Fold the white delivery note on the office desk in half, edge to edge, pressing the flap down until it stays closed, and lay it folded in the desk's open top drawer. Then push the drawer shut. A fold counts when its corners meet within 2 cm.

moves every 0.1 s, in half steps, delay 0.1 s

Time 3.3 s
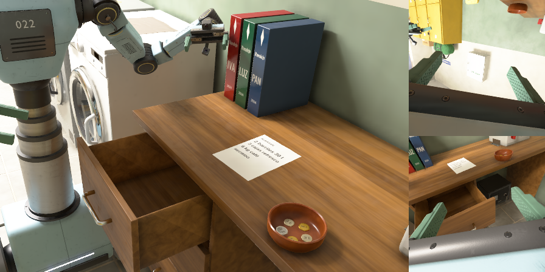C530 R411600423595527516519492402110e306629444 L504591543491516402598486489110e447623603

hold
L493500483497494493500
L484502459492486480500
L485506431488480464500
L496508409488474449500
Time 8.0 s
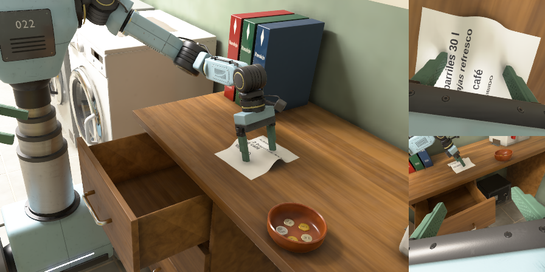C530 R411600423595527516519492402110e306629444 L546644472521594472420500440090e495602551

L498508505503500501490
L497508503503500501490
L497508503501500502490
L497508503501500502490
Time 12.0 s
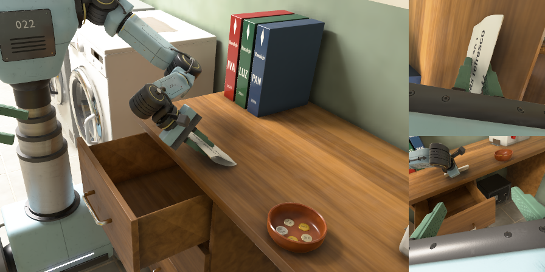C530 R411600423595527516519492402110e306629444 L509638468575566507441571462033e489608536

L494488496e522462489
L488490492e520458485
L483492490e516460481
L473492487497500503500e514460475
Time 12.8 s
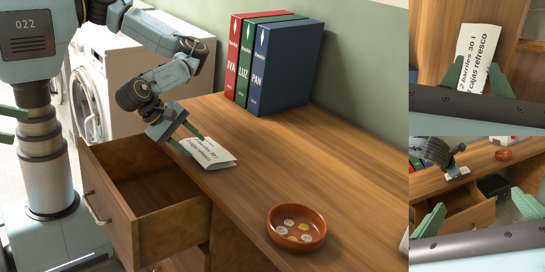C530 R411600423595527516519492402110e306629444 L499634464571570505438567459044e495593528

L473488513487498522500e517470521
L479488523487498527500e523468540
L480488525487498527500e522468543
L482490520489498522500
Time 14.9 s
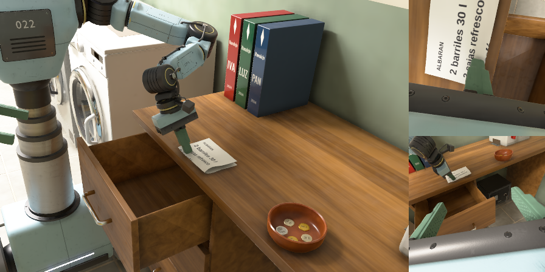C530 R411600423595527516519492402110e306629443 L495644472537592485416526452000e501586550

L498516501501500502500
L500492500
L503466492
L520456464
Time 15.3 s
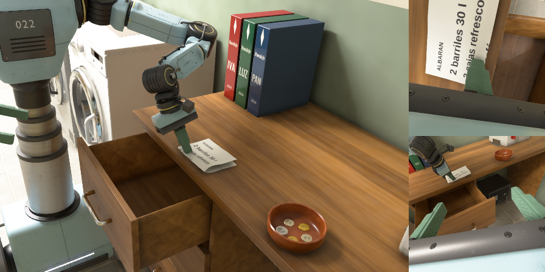C530 R411600423595527516519492402110e306629443 L495643472537592486416526452000e501586550

L535468438e499486451
L546484421
L546496421
L530518447
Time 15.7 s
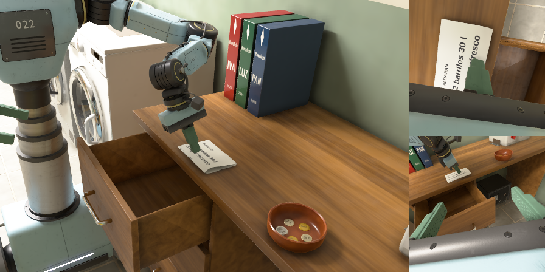C530 R411600423595527516519492402110e306629443 L502636460537592486416526452000e501584541

L517536474
L506536493
L501526497
L500522500
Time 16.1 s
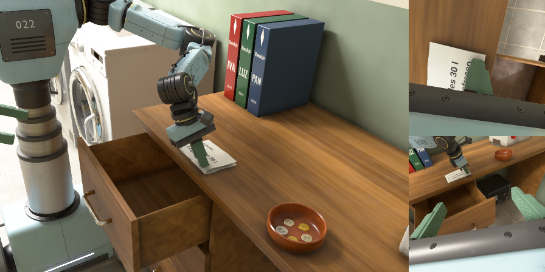C530 R411600423595527516519492402110e306629443 L506642453537592486416526452000e499586535

L500520500
L500518500
L501514502
L500492504
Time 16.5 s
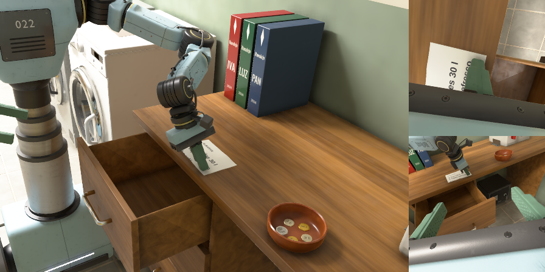C530 R411600423595527516519492402110e306629443 L506644452537592485416526452000e498587535

L501466513502500499500
L509458539504500490500
L514472566511500480500
L516488567513500480500
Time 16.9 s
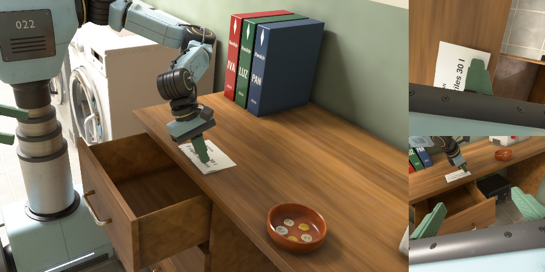C530 R411600423595527516519492402110e306629443 L507638456540591487417530452000e500585538

L512494551509500485500e508486529
L506498530505500491500
hold
hold
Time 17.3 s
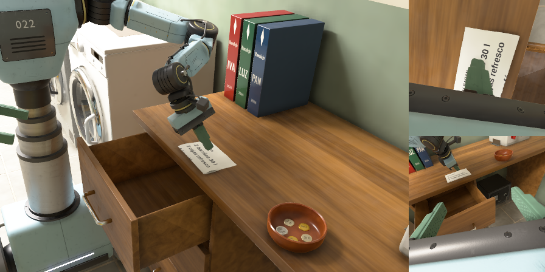C530 R411600423595527516519492402110e306629443 L510636468550586493421542455000e501583544

hold
L500510500
L498522501
L498526501
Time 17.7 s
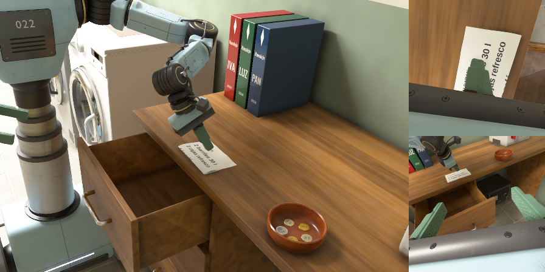C530 R411600423595527516519492402110e306629443 L510638468550586493421542455000e501583544

L498524501
L500522500
L500518500
L500512500
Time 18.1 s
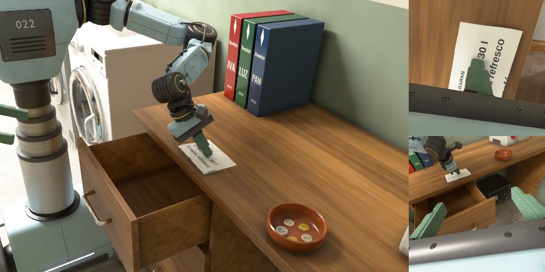C530 R411600423595527516519492402110e306629443 L510643468550586493421542455000e501585544

L497510499
L485510491
L471510482
L462510474
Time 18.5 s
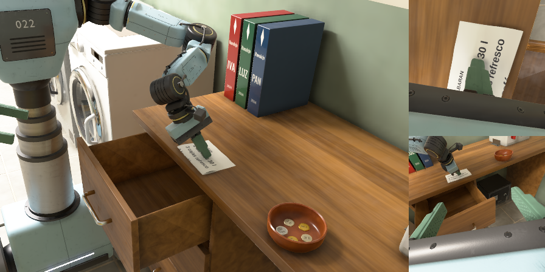C530 R411600423595527516519492402110e306629444 L508643466551586493422543455000e500586543

L457510474
L461510477
L466510479
L480502489
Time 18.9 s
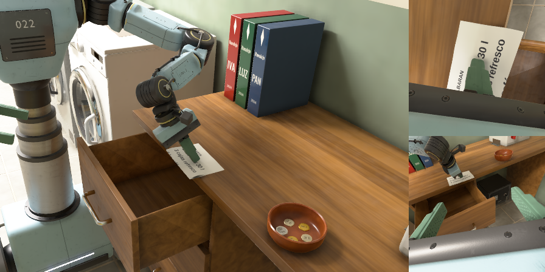C530 R411600423595527516519492402110e306629444 L500643461551586493422543455000e499588536

L490492496
L490472496
L485458491503500497515e501480482
L480466489507502486500
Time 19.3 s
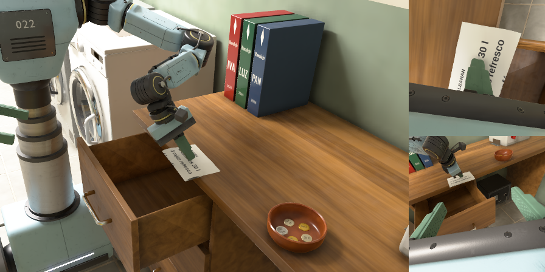C530 R411600423595527516519492402110e306629443 L497638460551586494422544455000e498587532

L476482488514502475528
L472490490516502470500
L471492486516500470514e473496433
L471492486516500470500e472482430
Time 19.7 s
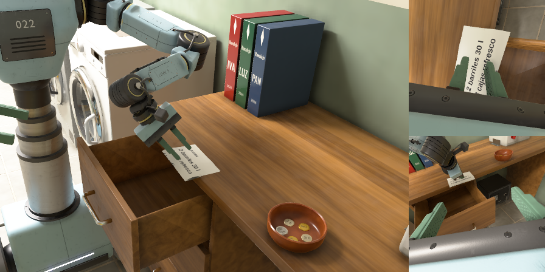C530 R411600423595527516519492402110e306629443 L491635457568574501432563462042e494586520

L469490487516502470513e470462426
L471494488515502472500e467446425
L479498491513500473500e463446429
L495518498508500484500e470468452
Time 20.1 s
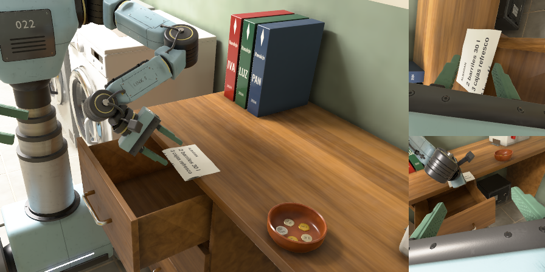C530 R411600423595527516519492402110e306629443 L486634455581559507446578470055e488579508

L507536506504500494500e485490480
L519540514e499490496
L526532517e506486504
L529524518e512494513
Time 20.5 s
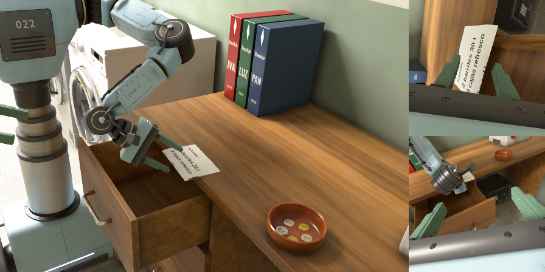C530 R411600423595527516519492402110e306629444 L488641456584554508450582472055e484574502

L524522516
L515514509
hold
hold
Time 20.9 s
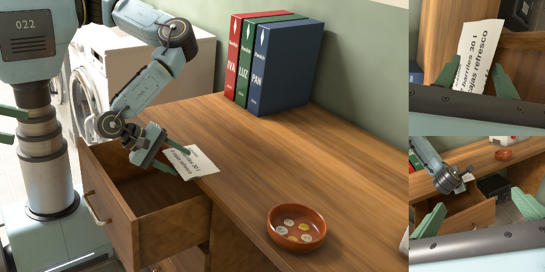C530 R411600423595527516519492402110e306629443 L492644459584554508450582472055e486574504

hold
L498498501500500500473
L498496501500500500460
L500492500500500500460
L500490500500500500465
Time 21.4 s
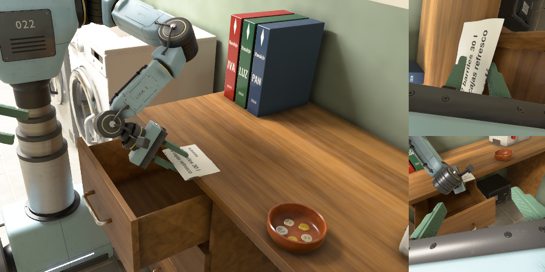C530 R411600423595527516519492402110e306629443 L492644459584554508450582472028e487574504

L500490500
L500490500
L500488500
L497486499498500501500
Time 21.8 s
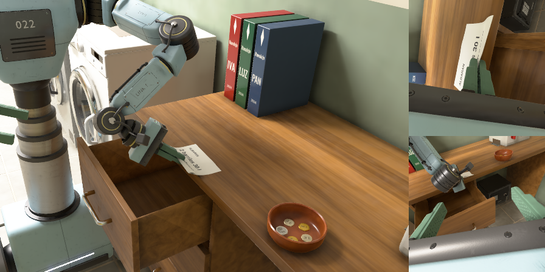C530 R411600423595527516519492402110e306629443 L492642459584554508450582472002e487573504

L488482498496498506500
L475476497492496512500
L459470495489492520500e501462497
L448468495486492523500e501454497
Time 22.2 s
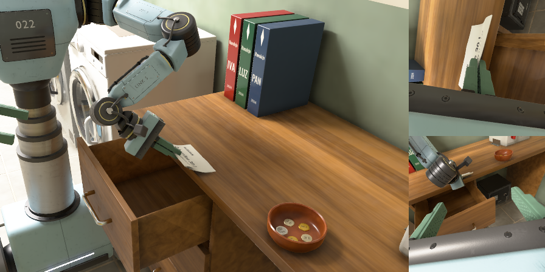C530 R411600423595527516519492402110e306629443 L488637459580560508445577467002e488571506

L439478499483494526500e507468506
L438492506483496528500e506474510
L437504508483498526500e506486509
L437510510484500524500e510502513
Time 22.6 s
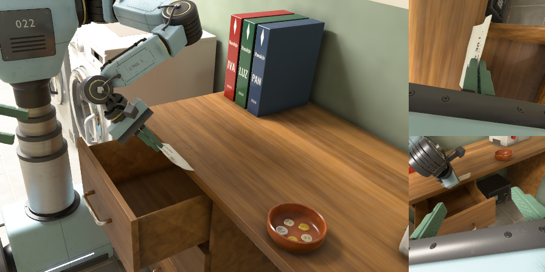C530 R411600423595527516519492402110e306629444 L475633459566575502433561457002e489563506

L450510509487500520500e510510513
L468506506491500515500e506504509
L484502502
hold
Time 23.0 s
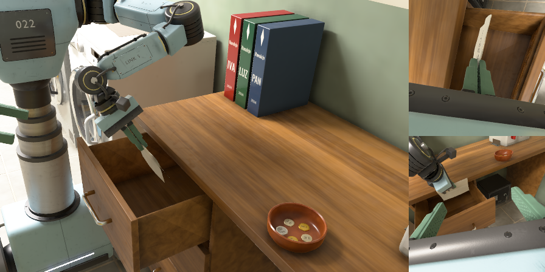C530 R411600423595527516519492402110e306629444 L466635461556583495426547452002e490563508

hold
hold
hold
L506528504
L513560510
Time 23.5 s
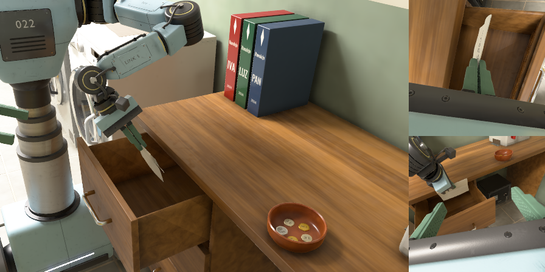C530 R411600423595527516519492402110e306629444 L466637462556583495426547452002e490565508

L519586516
L525600518
L528604521e501552513
L531602524e502544514
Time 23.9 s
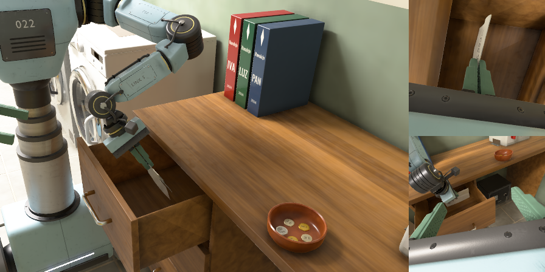C530 R411600423595527516519492402110e306629444 L470655465556583496426547452002e491573510

L534594525499502498500
L531588524503500497500
L528578521503500497500
L520570518501500497500
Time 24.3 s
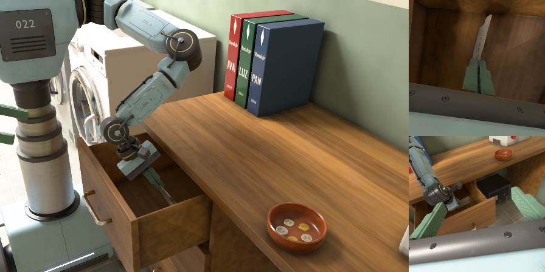C530 R411600423595527516519492402110e306629444 L477675470557582497427549453002e490584513

L504558509494500507500
L487548501486502519500e506516519
L478542494483502526500
L475540493484500526500
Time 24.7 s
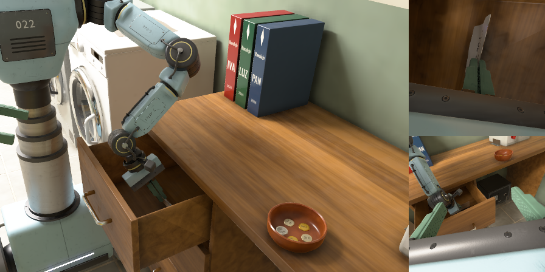C530 R411600423595527516519492402110e306629443 L477687471550586491423540450002e490591515

L477538490485500521500
L480536493488500518538
L487520494
L495504498497500503500
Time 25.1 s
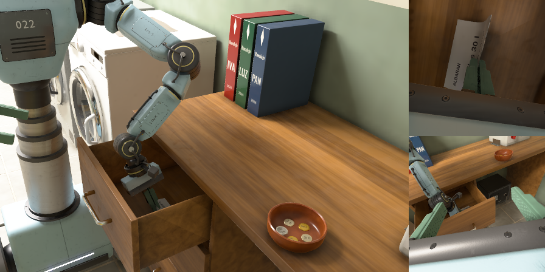C530 R411600423595527516519492402110e306629443 L472695470537591483418523447002e490595520

L497494499
L498490501
L497474499
L496456500e513470501
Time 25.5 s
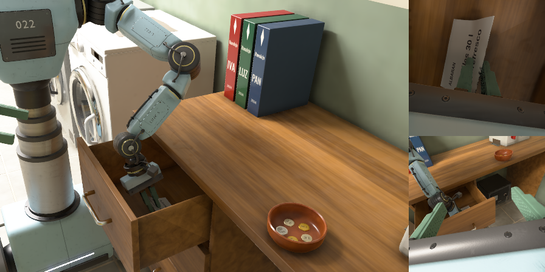C530 R411600423595527516519492402110e306629443 L471693469536591482418522447028e491594521

L493438499e515460500
L490432497
L492442497
L495460498
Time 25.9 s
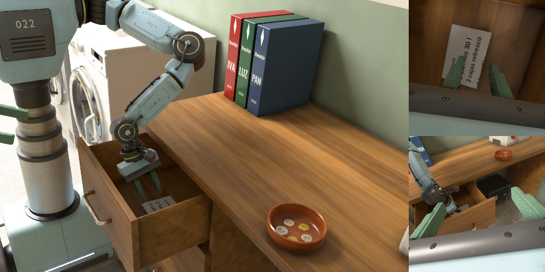C530 R411600423595527516519492402110e306629444 L470680469536591482418522447040e494587521

L497478499
hold
L500500500
hold
L498496501500500500492
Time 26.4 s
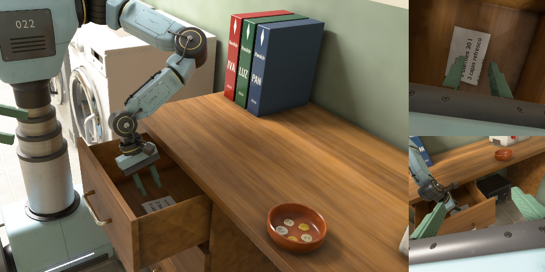C530 R411600423595527516519492402110e306629444 L469676469537591482418523447040e495584522

L496472500502500499500
L492444497505500496484e504466490
L488416496505500491500e504452483
L483398496505500491482e501446482
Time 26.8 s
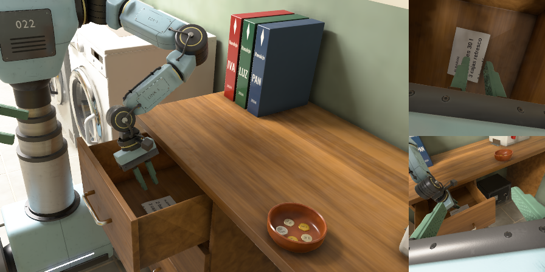C530 R411600423595527516519492402110e306629444 L468670469538591484419524447018e495581521

L477394492507500491500e497448477
L468402485508500488500e482452455
L444428469513502484500e457470420
L424456455517506478500e425488388
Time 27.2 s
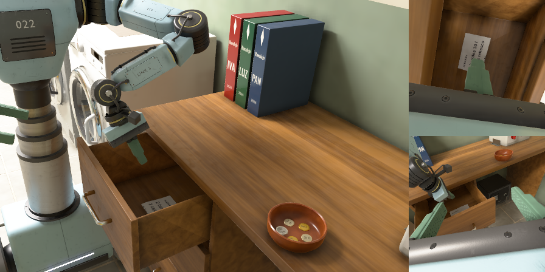C530 R411600423595527516519492402110e306629443 L464648467545589488421533449000e494570515

L412482447518506475500e405504381
L409496446518506475500e385500385
L411506445519508477500e375500399
L416512446517508478500e375522421
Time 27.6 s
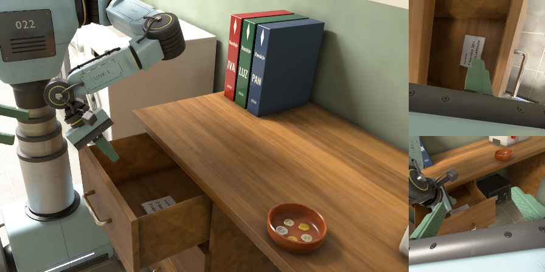C530 R411600423595527516519492402110e306629443 L443643455561579498427555459000e468568486

L435544462517508478500
L461578479515508479500
L486594493510508481500
L503594501507506484500
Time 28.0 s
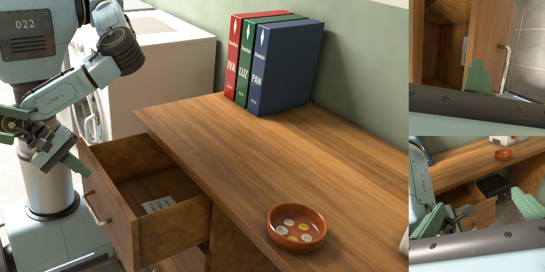C530 R411600423595527516519492402110e306629443 L431654448574568503436571471000e447582478

L522566513505504491500
L534532521
L538512524500502500500e531492507
L535504523e531488507
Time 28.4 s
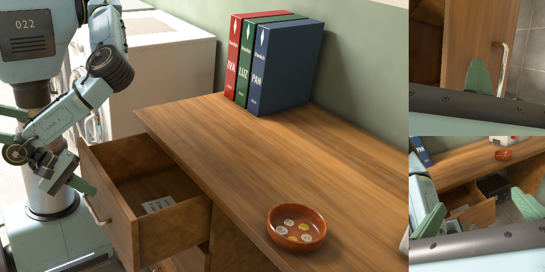C530 R411600423595527516519492402110e306629443 L435666450577563503439575475000e446588479

L536500524
L547500531
L562500542
L577500553
